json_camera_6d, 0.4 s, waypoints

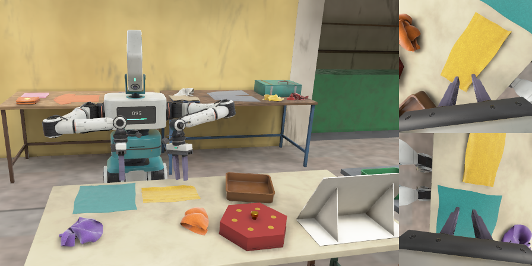R -367 206 1710, 1 99 12, 22 12 -97, 38. L -87 217 1756, 7 99 13, -80 -2 59, 38. Base. Camera 1606, 4 -95 -30
{"right": {"position": [-0.367, 0.206, 1.710], "rotation": [0.976, -0.032, 0.214, 0.216, 0.115, -0.969], "gripper": 0.038}, "left": {"position": [-0.087, 0.217, 1.756], "rotation": [-0.590, 0.148, -0.793, -0.804, -0.018, 0.595], "gripper": 0.038}, "base": [0.000, 0.000, 0.000]}

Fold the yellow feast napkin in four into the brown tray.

{"right": {"position": [-0.406, 0.204, 1.693], "rotation": [0.976, -0.027, 0.216, 0.218, 0.169, -0.961], "gripper": 0.038}, "left": {"position": [-0.101, 0.221, 1.738], "rotation": [-0.357, 0.202, -0.912, -0.932, -0.010, 0.363], "gripper": 0.038}, "base": [0.000, 0.000, 0.000]}
